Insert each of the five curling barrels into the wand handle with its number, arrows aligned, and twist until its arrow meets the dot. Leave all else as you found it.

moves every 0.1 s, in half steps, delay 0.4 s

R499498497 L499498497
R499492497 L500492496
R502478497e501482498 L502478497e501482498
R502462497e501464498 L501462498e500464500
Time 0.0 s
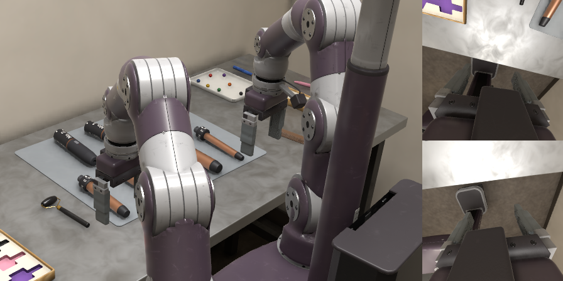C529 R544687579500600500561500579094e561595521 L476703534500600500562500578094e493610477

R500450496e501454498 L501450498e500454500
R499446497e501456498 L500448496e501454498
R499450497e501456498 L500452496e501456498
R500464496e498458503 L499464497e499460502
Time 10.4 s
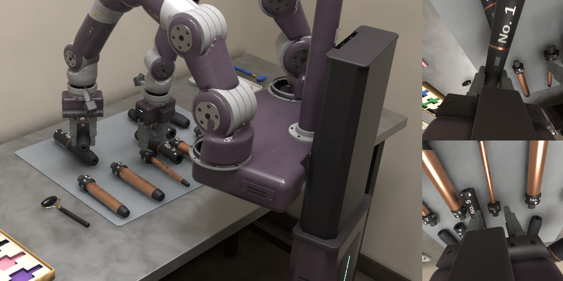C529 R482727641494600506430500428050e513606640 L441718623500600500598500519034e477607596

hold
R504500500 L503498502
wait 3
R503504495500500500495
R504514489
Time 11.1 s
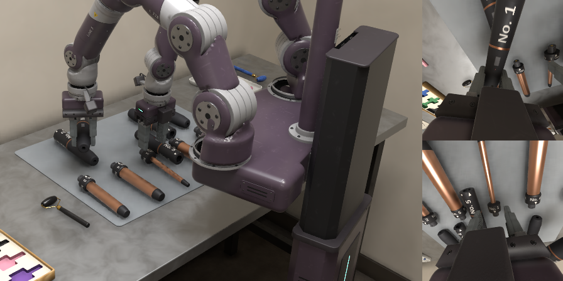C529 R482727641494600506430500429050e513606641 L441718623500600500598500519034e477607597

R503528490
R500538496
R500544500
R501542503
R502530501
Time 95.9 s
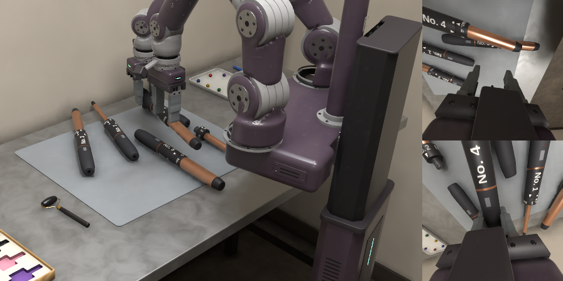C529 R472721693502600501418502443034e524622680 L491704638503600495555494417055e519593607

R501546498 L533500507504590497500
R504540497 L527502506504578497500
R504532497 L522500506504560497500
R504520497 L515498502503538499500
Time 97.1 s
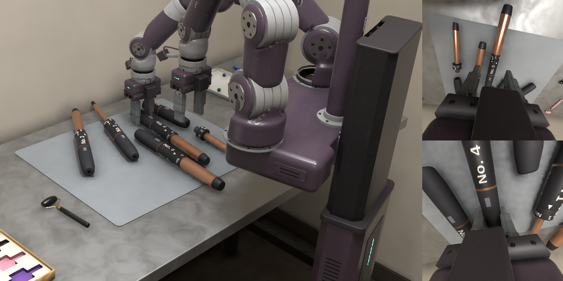C529 R470739696500600499425500434034e519636683 L505704641500600500430500428055e526591606

L503498499
hold
hold
R500494500
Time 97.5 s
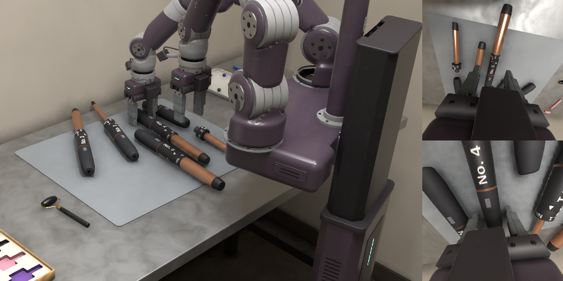C529 R470740696501600499425500434056e519636683 L504705641500600500430500428055e526591606

R500478500
R502460501500502500500
R505438503500512500500
R512428507500526500500 L502500501
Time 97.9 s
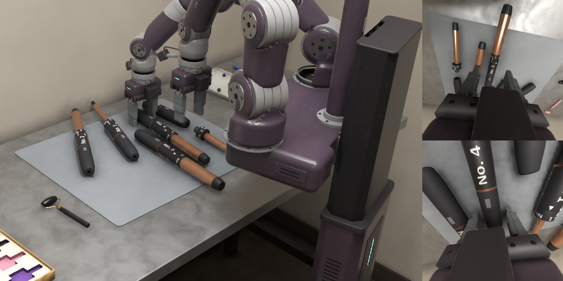C529 R470740696500600500425500434056e519636683 L505704641500600500430500428055e526591606

R522442514501548498500 L506506510
R529466521501570498500 L510516526
R535482527500584500500 L518530554503502502500
R539488529500590500500 L526544576504502505500
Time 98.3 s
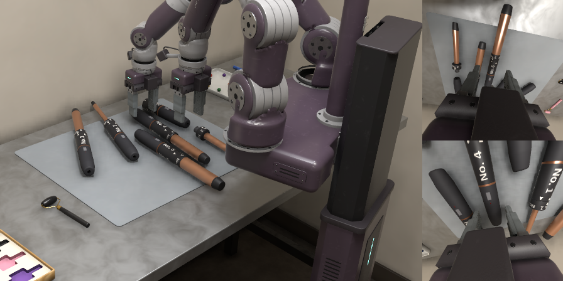C529 R471730697499600500421499439056e521630683 L505704641500600500430500428055e526591606

R542490528501592498500 L531556593
R539490529501594498500 L534560599505500503500
R539492529501596498500 L533558596507500504500
R540492527501594498500 L532552587
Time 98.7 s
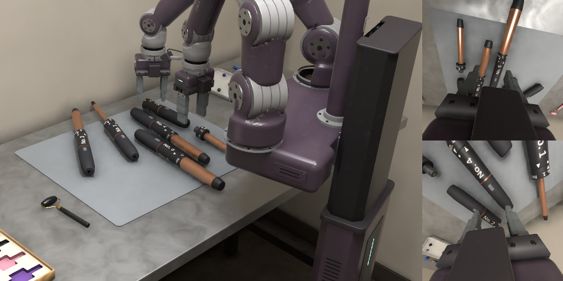C529 R477723702499600500401499487056e526622684 L507709650499600501430500429055e525594612

R540490527501594498500 L524538564505500503500
R540490527500594500500 L514524540
R540490527500594500500 L506510517
R538490526501594498500 L503502504
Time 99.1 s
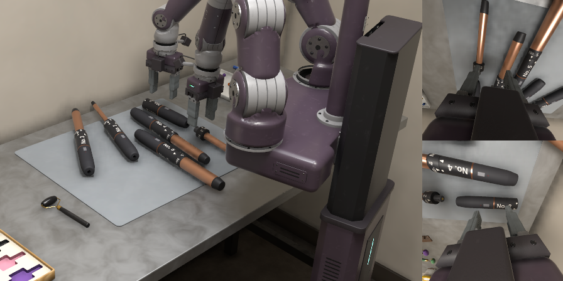C529 R485722708500600500416500554056e531618688 L514722670496600502430499429055e526606629

R538490526501594498500
R538492526501592498500 L501498498
R536492525501586498500
R531492522501576498500
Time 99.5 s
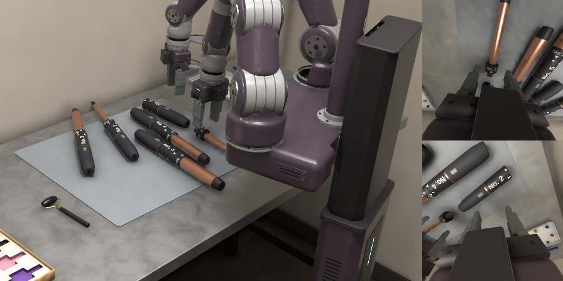C529 R493720715499600500470500595056e536615691 L516727677495600504430499429055e528613636

R522494514500554500500
R512496507500532500500
R506496501
hold
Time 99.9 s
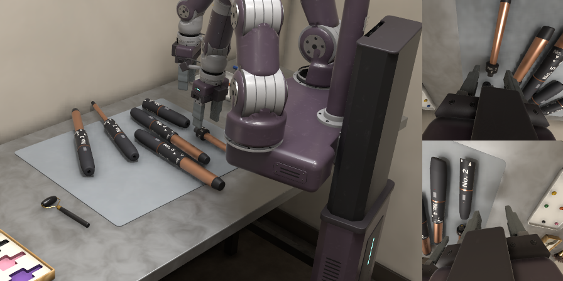C529 R501719720500600500534500594056e541612694 L517727678495600504430500429055e528613636

R501498498500500500500
hold
hold
hold
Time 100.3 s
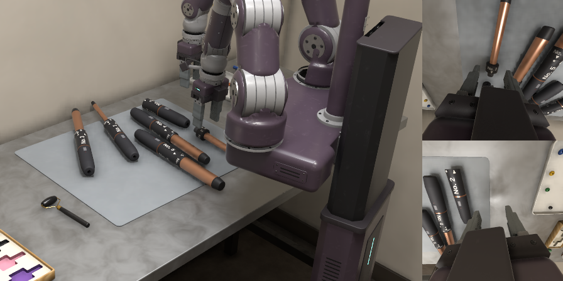C529 R503718722500600500553500585056e543611695 L517727678495600504430500429055e528613636

R501498494 L499498497
hold
L500498496
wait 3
L505506496
L507514495
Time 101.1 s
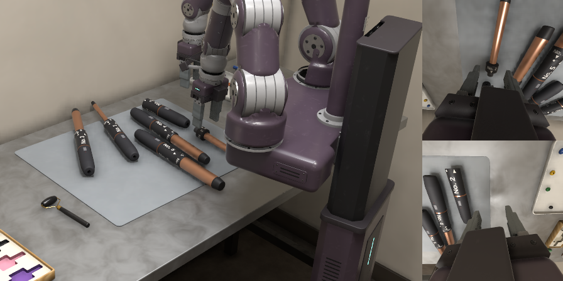C529 R503718722500600500553500585056e543611695 L516727677495600504430500429055e528612636

L506528497
L504538497
R499498497 L501544498
L498540499
L498530499
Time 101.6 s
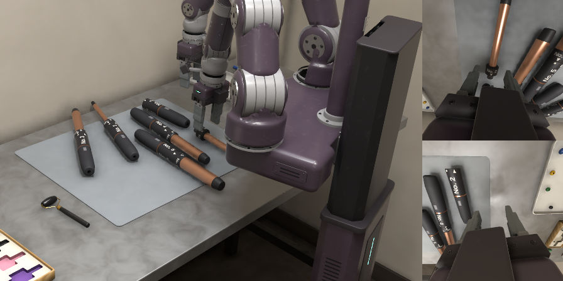C529 R503718722500600500553500585056e543611695 L517729677495600504430500429055e528613637

L499518497
hold
hold
hold
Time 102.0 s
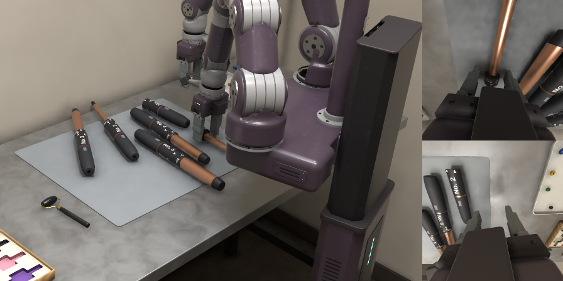C529 R503718722500600500553500585056e543611695 L517738677495600504430499429055e527620641

L501498498500500500460
L501498498500500500460
L501500498500500500460
L501500498501500498490
L502498497501500498490
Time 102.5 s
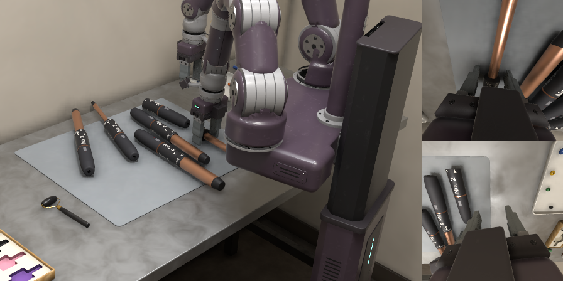C529 R503718722500600500553500585056e543611695 L517740677495600504430500429055e527622642

L502498497502502501490
hold
L501500498500500500500
hold
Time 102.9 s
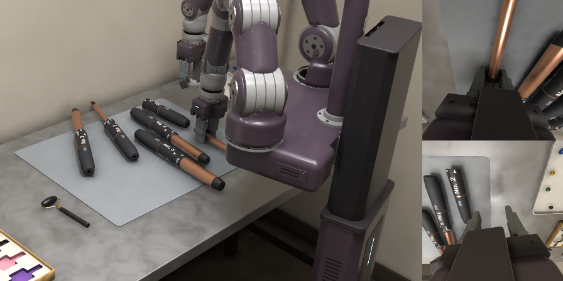C529 R503718722500600500553500585056e543611695 L517740677496600504430500429033e527622642

hold
hold
L499484497
L499464497500498500500
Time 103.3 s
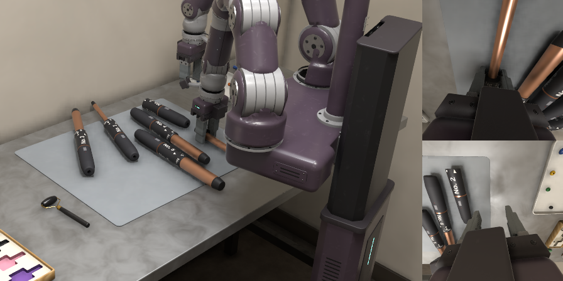C529 R503718722500600500553500585056e543611695 L517740677496600504429500429033e527622642

L496440495500490500500
L491426492500478500500
L478438486498456499500
L468460480498434499500
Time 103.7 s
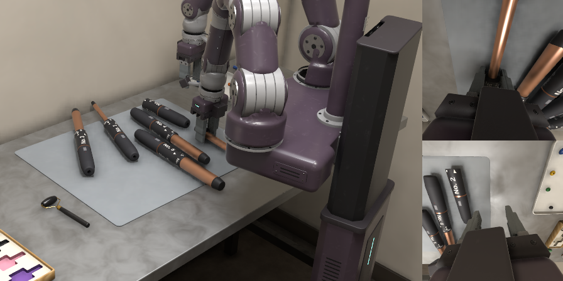C529 R503718722500600499553501585056e542611695 L517738677496600505430500429033e527621641

L459480475498418499500
L456488473498410499500
L454490472498406499500
L454490472500406500500
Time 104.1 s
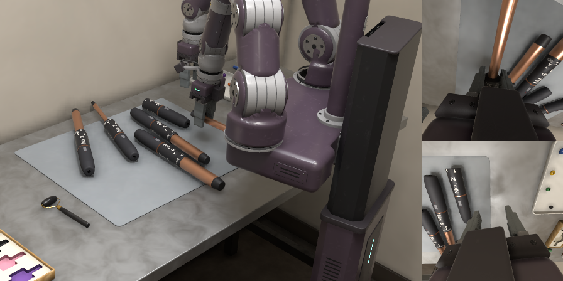C529 R503718722500600500553501585056e543611695 L514725675495600503448501414033e527612635

L454490472500406500500
L455492470500406500500
L456492473500406500500
L456490473500406500500
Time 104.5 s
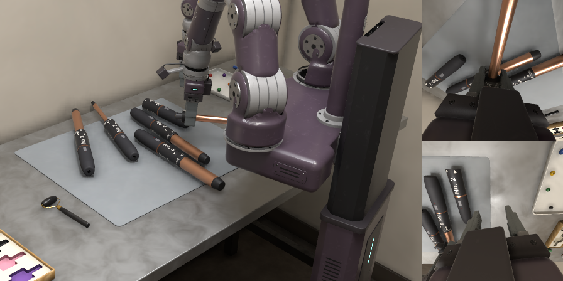C529 R503718722500600499553501585056e543611695 L505723671496600500504500400033e522610632

L456490473500406500500
R500498496 L456490473500408500500
R497502485501502498500 L454492472500406500500
R491508467501506498500 L454492472502406501500
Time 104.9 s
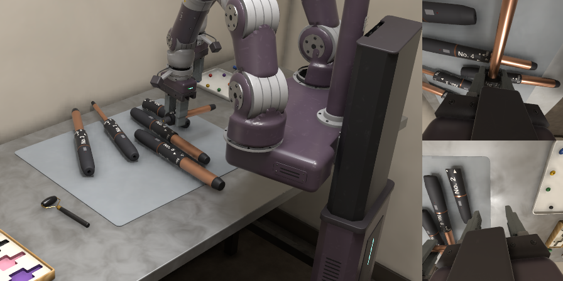C529 R503718722500600500553501585056e543611695 L494721665497600498573500432033e516609629

R481518439500510500500 L456492473502406501500
R473524416502514501500 L456490473502406501500
R470526410502516501500 L457490471502408501500
R473524416499516502500 L456490473501410503500
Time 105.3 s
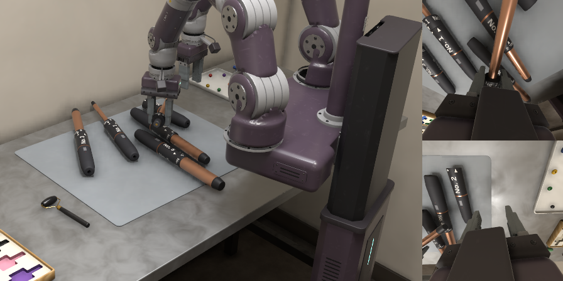C529 R503719720501600500554500584056e542611694 L484720659500600497600500495033e510608625

R481518439499510502500 L461492476499420502500
R491510467499506502500 L469494482500434500500
R498502487 L481494489502456501500
R500498496 L492496493501478503500
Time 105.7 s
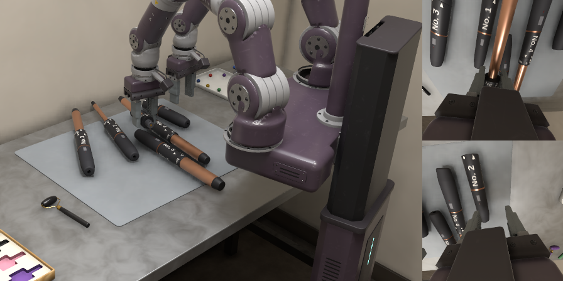C529 R497724704501600501563499578056e537613687 L474718654501600499580500560033e505608621

L499498497499492502500
hold
hold
hold
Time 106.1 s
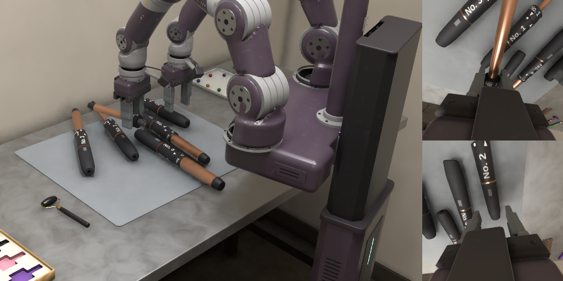C529 R495726697500600500566500575056e535614683 L468717650502600500548499587033e501608618

hold
R503498499
hold
R502498501 L503498499
hold
L503498499
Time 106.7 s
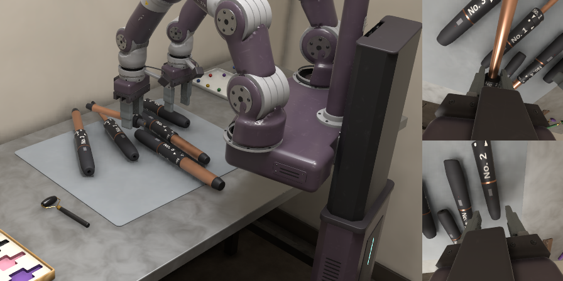C529 R495726697500600500566500575056e535614683 L468717650501600499547500588033e501608619

hold
R503500499
R503506499
R503514499
R503526499
R503538499
R503544499500500500500
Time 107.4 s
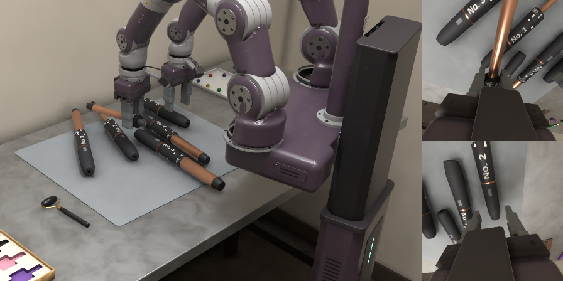C529 R495726698500600500566500575056e535614683 L468717650501600499547500588033e501608619

R503542499
R501530498
R503516499
hold
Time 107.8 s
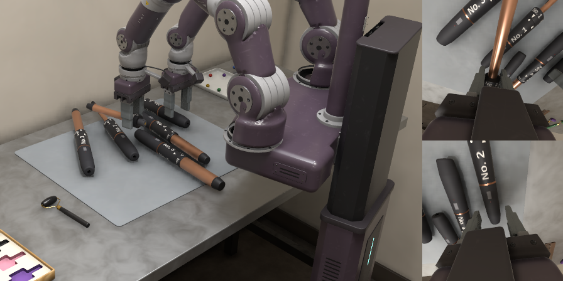C529 R495732698500600500566500575056e533618684 L468717650501600499547500588033e501608619

R501500498
hold
hold
R503498499500500500460
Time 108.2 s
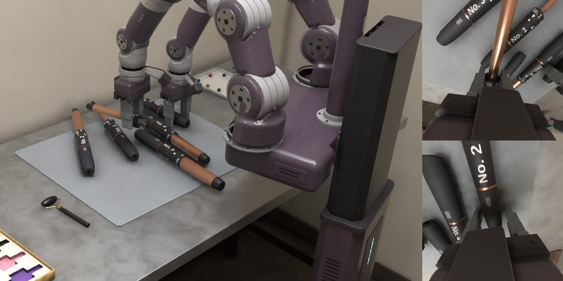C529 R495739698500600500566500575056e530623685 L468717651501600499547500588033e501608619

R503498499500500500460
R503498499500500500460
R501498498500500500490
R501498498500500500490
R500498500500500500490
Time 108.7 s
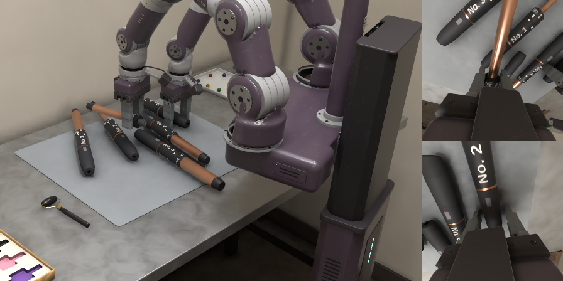C529 R495739698500600500566500575051e530623685 L468717650501600499547500588033e501608619

hold
hold
R503498499
hold
hold
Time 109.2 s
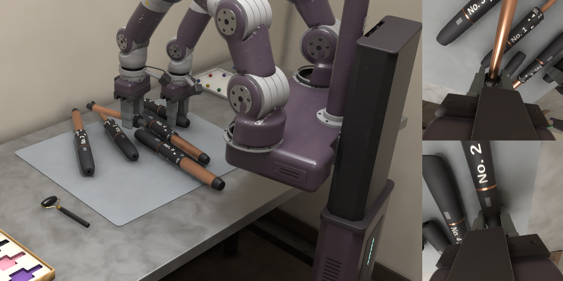C529 R495739698500600500566500575034e530624685 L468717650501600499547500588033e501608619

R501482498 L499496493499492502500
R502464497500498500500 L494496485496484503500
R502438488503492499500 L489496475494474503500
R505422471504482497500 L485496469491464504500
R508430440507464495500 L480494461488454505500
R512450413511446492500 L476494457485448506500
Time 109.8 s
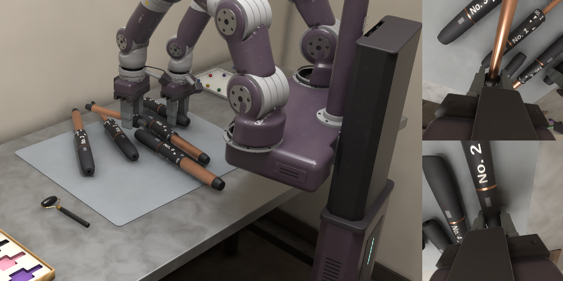C529 R495737698500600500566500575034e530623685 L468717650501600499543501590033e501608618

R517466392516432493500 L476496452483444502500
R518474382517426494500 L476496452483442502500
R516478376519424495500 L485494462486450501500
R517478379518424496500 L497494473488460500500
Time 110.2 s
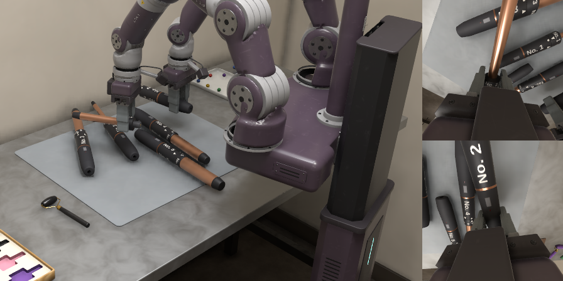C529 R496724689501600505550495587034e535612678 L464716643500600491516509598033e500608617

R517480395514434499500 L506496485491472500500
R513484416511446501500 L510496490494480499500
R507490447505466503500 L511498497497488498500
R504494472502482501500 L511498501
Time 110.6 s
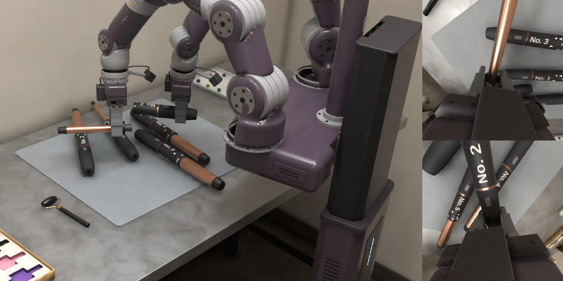C529 R499718664499598520498480598034e540607660 L460716634505598481477520595033e496610616

hold
hold
hold
hold
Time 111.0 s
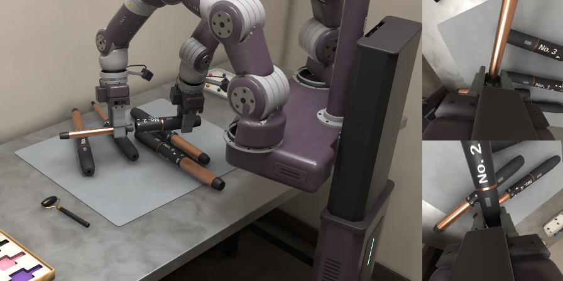C529 R502716649491596525467473590034e545605649 L461716632509597478465524591033e495611616

L508498502
L513500505499500502500
L513500505
L513498505
L511498504
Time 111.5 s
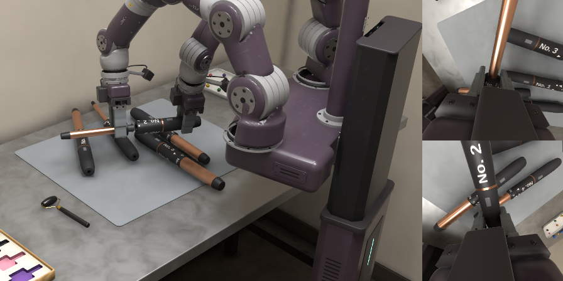C529 R502715648491596525465474590034e545605648 L462716632509597478465524591033e495610616

L512498502
hold
L506498501
hold
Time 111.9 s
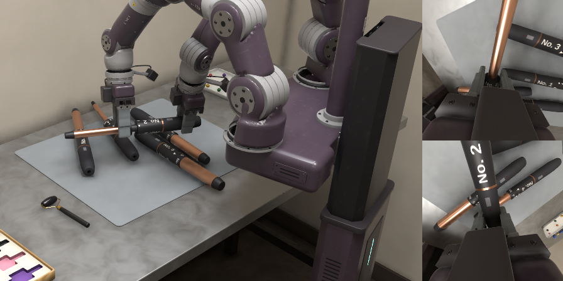C529 R502715648491596525465473590034e545605648 L464716634508597478465524591033e496610616

hold
L508496502
L513496505
R503498499 L516498504
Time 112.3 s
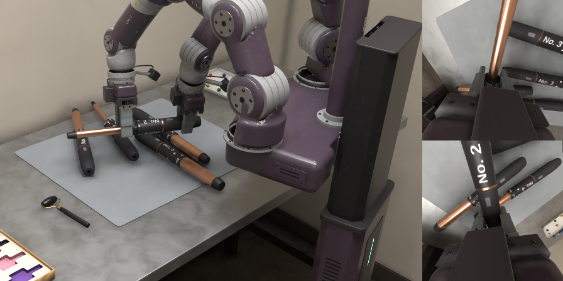C529 R502715648491596525465473590034e545605648 L465716634508597478465524591033e497610617

L511498504
R503498499492500498500 L507498504510498503500
R502498497481500494500 L505498503519498506500
R500498496472500489500 L503498504527500508500
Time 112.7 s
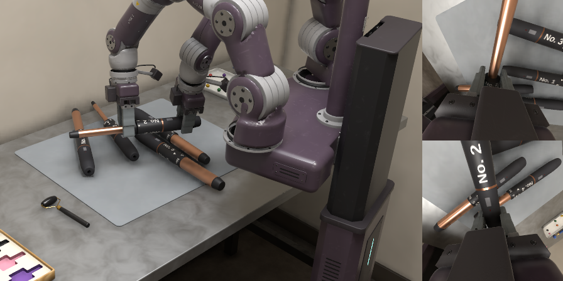C529 R502715648491596525465473590034e545605648 L467716635508597478465524591033e498609617

R500498496468500487500 L503496504533500511500
R500498496466500488500 L502496505534500512500
R500498496466502488500 L503494506534500512500e521486462
R497498496466502488500 L502494505534500512500
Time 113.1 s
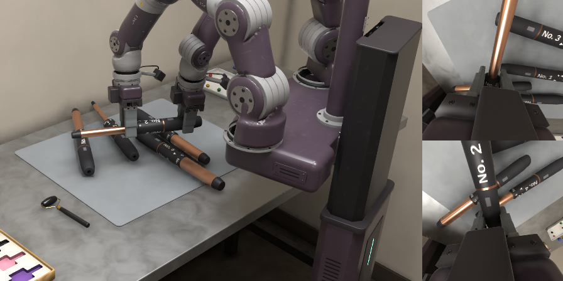C529 R502716648494599516464483592034e545604650 L468716635505599487464514592033e499607615

R498498495466502488500 L503494502533500511500
R498496495470502488500 L503494499528500511500
R497496496475504491500 L503496499522500510500
L498496499513500505500
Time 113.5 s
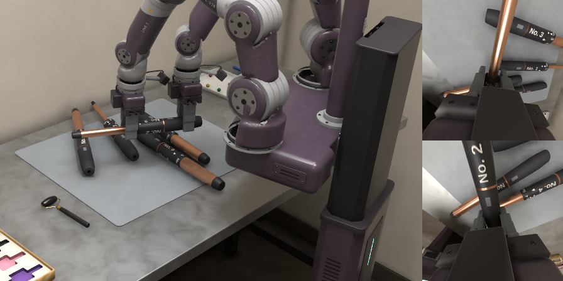C529 R503716648504600491463510592034e542603657 L467716636495599513465486592033e503603607

R498498499492504498500 L495496497
hold
hold
R506498501
